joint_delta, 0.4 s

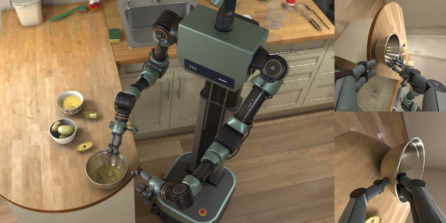R joints -16 13 121 19 -61 -9, 484 -240 82, 67 18 -72, 70 19 69, 0, tips 0 -9 143, 12 6 146, -12 6 145. L joints 39 -9 55 55 -94 93, 584 -45 167, -11 -87 -47, -6 -47 88, 61, tips 0 39 146, 12 -39 146, -12 -39 147. Torso joints 871. Camera 1249 416 1495, -58 -31 -75, -52 86 5

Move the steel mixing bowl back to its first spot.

R541583499556483550500t500526485i500477486m500476487 L500500499500500500499t500500500i500500500m500500500
